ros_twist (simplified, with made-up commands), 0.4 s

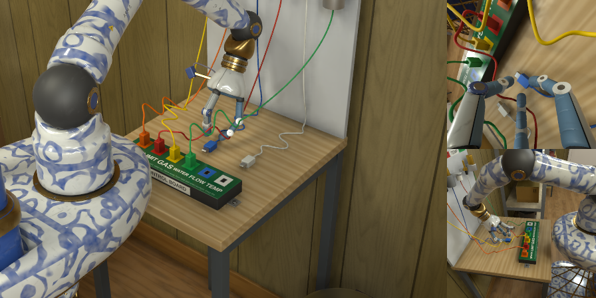R 477 15 783, -53 -3 -85, 85 5 -53, 30, tips 0 -23 147, 20 11 147, -20 11 147. Camera -647 -910 1717, 65 52 -56, 62 -78 0

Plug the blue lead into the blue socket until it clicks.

twist: {linear: {x: -0.013, y: -0.001, z: -0.039}, angular: {x: 0.00, y: 0.00, z: 0.02}}
gripper: {position: 0.030}
thumb: {thumb_x: 0.000, thumb_y: 0.000, thumb_z: 0.000}
index: {index_x: 0.000, index_y: 0.000, index_z: 0.000}
middle: {middle_x: 0.000, middle_y: 0.000, middle_z: 0.000}
